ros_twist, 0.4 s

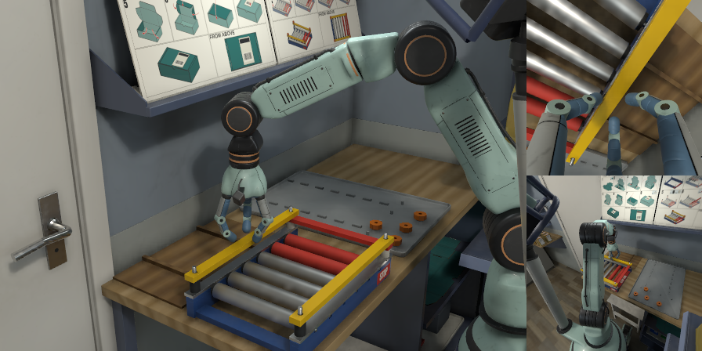R 473 113 954, 1 1 -100, 99 -17 0, 38, tips 0 -28 147, 23 13 147, -23 13 146. Base. Camera -49 1118 1527, 40 -84 -37, -90 -43 -1

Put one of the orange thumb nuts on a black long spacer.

twist: {linear: {x: -0.103, y: -0.110, z: 0.052}, angular: {x: 0.00, y: 0.00, z: 0.41}}
gripper: {position: 0.039}
thumb: {thumb_x: 0.000, thumb_y: 0.003, thumb_z: 0.000}
index: {index_x: 0.000, index_y: 0.000, index_z: 0.000}
middle: {middle_x: 0.000, middle_y: 0.000, middle_z: 0.000}
cmd_vel: {linear: {x: 0.000, y: 0.000}, angular: {z: 0.000}}
